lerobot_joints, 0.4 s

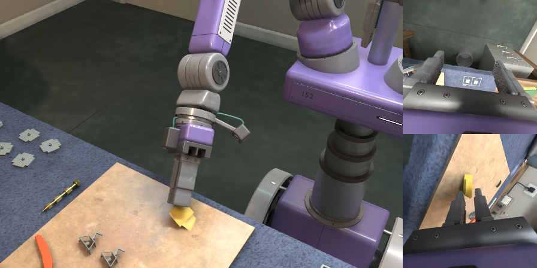R joints 3 45 1 87 -1 3 33, 684 -153 944, 70 22 -67, 41 65 64, 21. L joints -32 15 -5 87 -16 87 29, 399 83 1171, 0 0 -100, 0 100 0, 94. Torso joints 195. Camera 1093 144 1493, -66 -41 -63, -53 85 0
{"right_j1.pos": 3.0, "right_j2.pos": 45.0, "right_j3.pos": 1.0, "right_j4.pos": 87.2, "right_j5.pos": -0.7, "right_j6.pos": 3.1, "right_j7.pos": 32.7, "right_grip.pos": 22, "left_j1.pos": -31.9, "left_j2.pos": 15.4, "left_j3.pos": -5.2, "left_j4.pos": 87.5, "left_j5.pos": -16.5, "left_j6.pos": 86.6, "left_j7.pos": 29.2, "left_grip.pos": 100, "t1.pos": 195.3}

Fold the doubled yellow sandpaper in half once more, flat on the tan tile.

{"right_j1.pos": -12.7, "right_j2.pos": 49.6, "right_j3.pos": -17.4, "right_j4.pos": 71.9, "right_j5.pos": -3.3, "right_j6.pos": 27.9, "right_j7.pos": 39.3, "right_grip.pos": 24, "left_j1.pos": -31.9, "left_j2.pos": 15.4, "left_j3.pos": -5.2, "left_j4.pos": 87.4, "left_j5.pos": -16.5, "left_j6.pos": 86.6, "left_j7.pos": 29.2, "left_grip.pos": 100, "t1.pos": 195.3}
